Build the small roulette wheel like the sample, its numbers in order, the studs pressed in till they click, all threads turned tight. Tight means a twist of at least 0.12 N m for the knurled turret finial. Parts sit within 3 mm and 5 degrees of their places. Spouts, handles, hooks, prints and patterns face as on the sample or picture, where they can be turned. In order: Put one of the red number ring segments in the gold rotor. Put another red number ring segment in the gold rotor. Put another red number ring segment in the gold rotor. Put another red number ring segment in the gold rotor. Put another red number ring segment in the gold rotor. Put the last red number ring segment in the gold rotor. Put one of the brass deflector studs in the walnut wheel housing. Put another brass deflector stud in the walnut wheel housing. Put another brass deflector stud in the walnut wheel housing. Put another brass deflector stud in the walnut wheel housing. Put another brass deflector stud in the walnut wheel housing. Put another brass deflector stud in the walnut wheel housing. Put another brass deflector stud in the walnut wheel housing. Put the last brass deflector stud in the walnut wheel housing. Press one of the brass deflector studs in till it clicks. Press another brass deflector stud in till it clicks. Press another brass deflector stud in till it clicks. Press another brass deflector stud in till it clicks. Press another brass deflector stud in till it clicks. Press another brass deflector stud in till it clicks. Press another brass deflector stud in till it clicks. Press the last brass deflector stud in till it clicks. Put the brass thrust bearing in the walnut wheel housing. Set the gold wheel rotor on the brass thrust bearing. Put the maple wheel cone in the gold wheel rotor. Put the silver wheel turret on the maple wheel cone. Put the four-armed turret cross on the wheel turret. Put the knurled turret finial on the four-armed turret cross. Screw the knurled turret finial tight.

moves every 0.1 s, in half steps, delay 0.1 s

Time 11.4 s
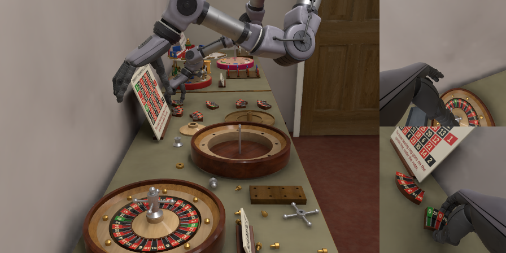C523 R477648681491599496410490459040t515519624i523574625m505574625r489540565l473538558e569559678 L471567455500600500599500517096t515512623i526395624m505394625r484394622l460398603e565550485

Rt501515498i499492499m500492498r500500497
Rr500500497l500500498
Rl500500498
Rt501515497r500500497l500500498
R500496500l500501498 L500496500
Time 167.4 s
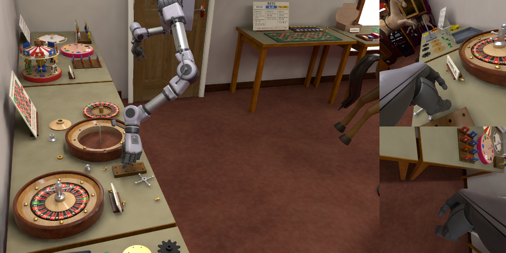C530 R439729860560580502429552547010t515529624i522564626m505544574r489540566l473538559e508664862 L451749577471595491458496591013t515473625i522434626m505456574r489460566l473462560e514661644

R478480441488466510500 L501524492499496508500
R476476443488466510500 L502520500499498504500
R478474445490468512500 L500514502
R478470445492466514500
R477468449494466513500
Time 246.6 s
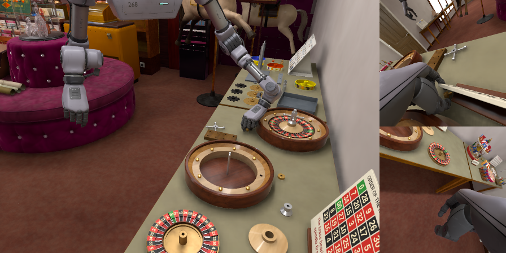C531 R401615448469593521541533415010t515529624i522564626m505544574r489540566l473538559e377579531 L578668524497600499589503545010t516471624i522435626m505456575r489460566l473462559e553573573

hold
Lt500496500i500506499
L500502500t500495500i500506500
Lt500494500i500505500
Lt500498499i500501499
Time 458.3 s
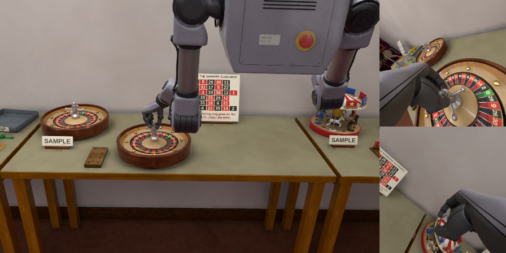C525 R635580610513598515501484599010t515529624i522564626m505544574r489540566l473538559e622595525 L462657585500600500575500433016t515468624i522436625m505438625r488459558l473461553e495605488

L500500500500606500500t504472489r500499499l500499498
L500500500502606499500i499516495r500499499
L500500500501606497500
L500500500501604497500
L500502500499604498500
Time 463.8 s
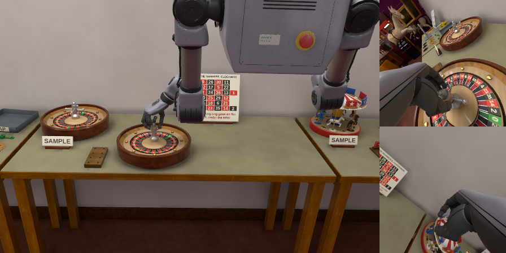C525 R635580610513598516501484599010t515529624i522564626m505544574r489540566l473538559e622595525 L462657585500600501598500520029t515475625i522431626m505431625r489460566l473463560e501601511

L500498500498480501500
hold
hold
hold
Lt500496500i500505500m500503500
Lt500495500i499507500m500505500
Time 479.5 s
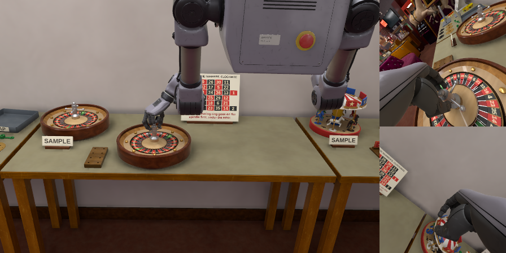C525 R635580610513598516501484599010t515529624i522564626m505544574r489540566l473538559e622595525 L462657586500600501584500555030t515476624i522431626m505431625r489460566l473462560e500597521

L499498498497466499500
hold
hold
hold
Li500503499m500501500
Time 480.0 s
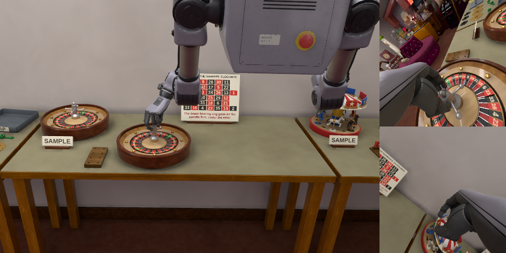C525 R635580610513598516501484599010t515529624i522564626m505544574r489540566l473538559e622595525 L462657585500600500570500571030t515476624i522431626m505431625r489460566l473462560e498595525

Lt500496500i499506499m500505500
hold
Li500504500m500505500
Lt500497500i500499500m500505500
Lm500505500
Lt500501500i500500501m500501500
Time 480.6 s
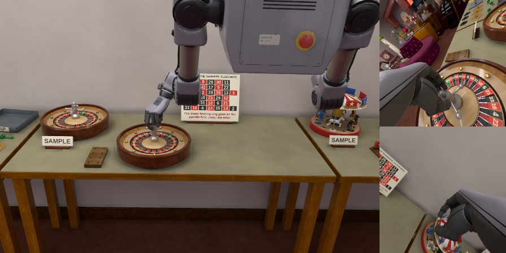C525 R635580610513598516501484599010t515529624i522564626m505544574r489540566l473538559e622595525 L462657585500600500571500571021t515472624i522434625m505438626r489460566l473462560e498595525

Lt501491498i500506499m500504498r500500499l500500499
Lt502480494i499511497m500509495r500500497l500500497
Lt502477492i499512496m500511495
L500500500500502500500t502481494i499510497m500509496r500500497
L500500500500520500500r500500497l500500498
L500500500500544500500l500500498
L501500502500574500500r500500497l500500498
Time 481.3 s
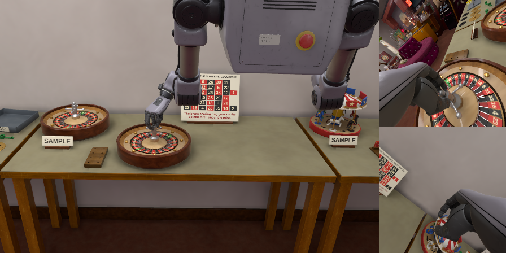C525 R635580610513598516501484599010t515529624i522564626m505544574r489540566l473538559e622595525 L462657585500600500577500563017t515470624i522436625m505439625r489460561l473462556e500597521

L501500502500594500500t502481494i499511497m500510497r500499497l500500498
L500500500502604499500t503478492i499512496m500511495l500499498
L502500499502604499500t503475491i499514496m500513495r500499498l500499498
L502502499503606501500t503474490i499514495m500513494r500499498l500499498
L502502499501606502500
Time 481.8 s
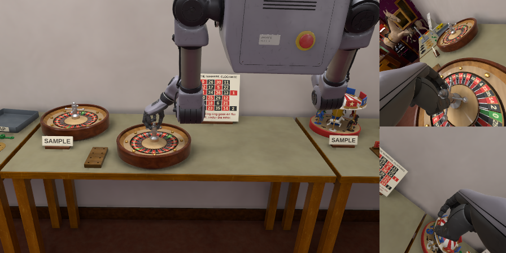C525 R635580610513598515501484599010t515529624i522564626m505544574r489540566l473538559e622595525 L462657585501600500598499481016t515469624i522436625m505439625r488459557l473462553e500605497

L502502499500606500500r500499499l500499499
L500502500499604498500
L502500499501606497500
L502500499502604499500
L499502498502604499500
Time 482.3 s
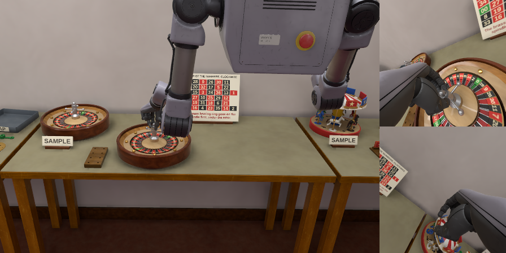C525 R635580610513598515501484599010t515529624i522564626m505544574r489540566l473538559e622595525 L462657585500600500539500408016t514469624i522436625m505438625r488458556l472461551e483604482

L499502498499604498500
L499502498499604498500
L499502498497608499500
L499502498496606497500
L499502498496606497500
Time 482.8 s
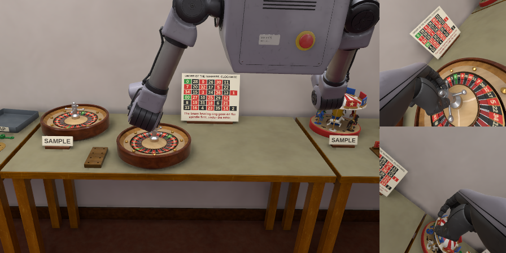C525 R635580610513598515501484599010t515529624i522564626m505544574r489540566l473538559e622595525 L462657585498600501447500415016t514469624i522436625m505439625r488458556l472461551e462597489

L499500498498608496500
L499500498499608498500
L501502497497606499500
L501500497497602499500t501478492i499514496m500512495r500499499l500499499
L502500495497584499500t500475490i499515495m500513494
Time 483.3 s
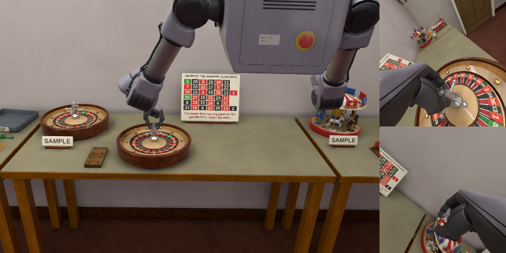C525 R635580610513598516501484599010t515529624i522564626m505544574r489540566l473538559e622595525 L462657586500600501400500495016t518469624i522436625m505440625r488458556l472461551e464591517

L501500493497564499500t496475490i499516495m500511494
L500500491496536502500t493475490m500509495
Lt490475490
hold
Lt487475490
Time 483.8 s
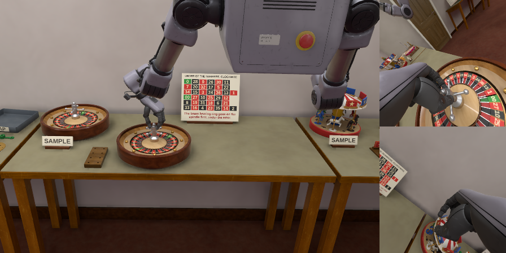C525 R635579610513598516501484599010t515529624i522564626m505544574r489540566l473538559e622595525 L462657586500600501405500533014t525468623i522436626m505443624r488457555l472460551e469588526

Lt493481493i499512496m500506497
Lt496493498i500504499m500502499
Lt500501500i500499500m500499500
hold
Lt499501500i500499500m500498500
L496500488497502499500i500499500m500497500
Lt498503500i500497500m500495500
Lt496507500i501494500m500490500r500501503l500501502
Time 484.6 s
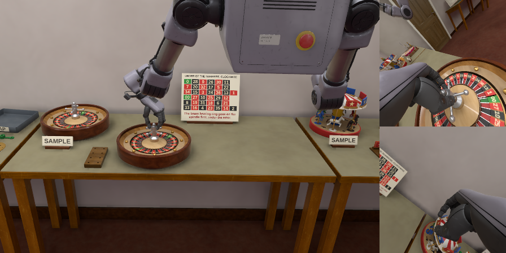C525 R635580610513598516501484599010t515529624i522564626m505544574r489540566l473538559e622595525 L462657585501600500406501534019t526471624i522434626m505440625r488457555l472460551e469588526

Lt493508501i501494500m500485500r500501505l501502505
Lt493505501m500487500r500501505l501503506
Lt494502501m500495501r500501505l500502505
Lm500501501r500501505l500500504
Lt498500500r500501504
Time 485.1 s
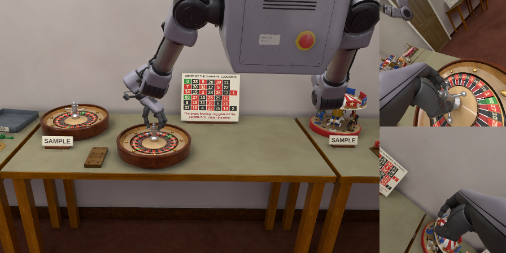C525 R635580610513598516501484599010t515529624i522564626m505544574r489540566l473538559e622595525 L462657585501600500406501534037t517479625i523427626m505425625r488458562l473463557e469588526

Lm500502500r500501503l500500502
Lt499500500r500501502
hold
hold
L500480500
L501458497
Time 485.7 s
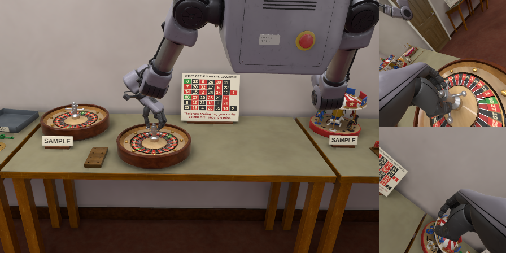C525 R635580610513598516501484599010t515529624i522564626m505544574r489540566l473538559e622595525 L462656585501600500406501534036t515479625i523427626m505428626r489460566l473463560e468588525

L506446478
L516444453
L526452427
L531464410
L535470406
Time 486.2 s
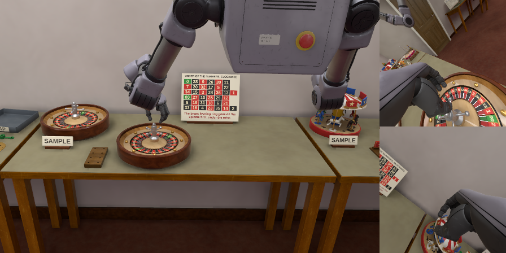C525 R635580610513598515501484599010t515529624i522564626m505544574r489540566l473538559e623595525 L467643571500600500406499534036t515479625i523427626m505428626r489460566l473463560e461594505

L534470407
L531472415
L526478427
L521484446
L514488463
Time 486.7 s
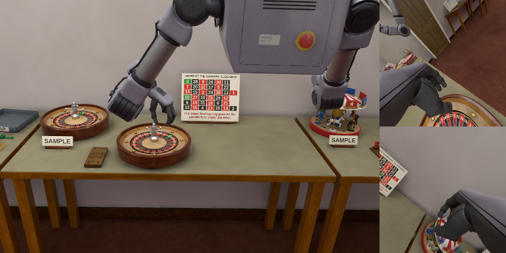C525 R635580610513598515501484599010t515529624i522564626m505544574r489540566l473538559e623595525 L474636551500600500406500534036t515479625i523427626m505428626r489460566l473463560e450590483

L508492477
L503496485
L502498492
L501500497500500500500
hold
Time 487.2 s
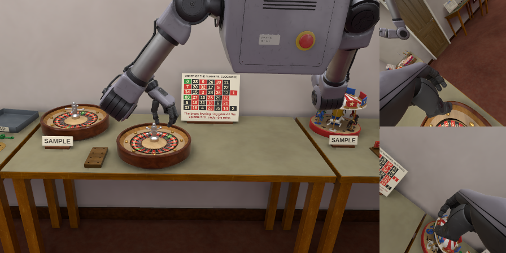C525 R635580610513598515501484599010t515529624i522564626m505544574r489540566l473538559e622595525 L476635547500600500406500534036t515479625i523427626m505428626r489460566l473463560e448588479

hold
hold
hold
hold
hold
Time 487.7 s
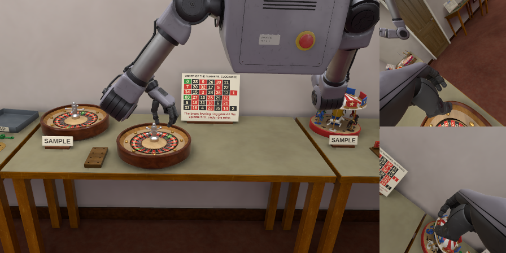C525 R635580610513598516501484599010t515529624i522564626m505544574r489540566l473538559e622595525 L475635547500600500406500534036t515479625i523427626m505428626r489460566l473463560e448588479

hold
hold
hold
hold
hold
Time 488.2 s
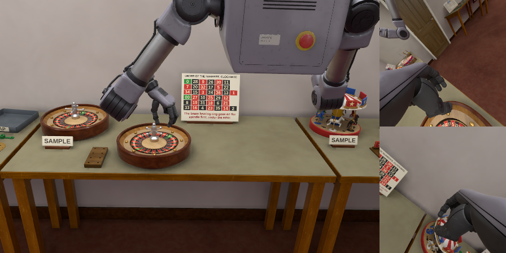C525 R635580610513598516501484599010t515529624i522564626m505544574r489540566l473538559e622595525 L475635547500600500406500534036t515479625i523427626m505428626r489460566l473463560e448588479

done
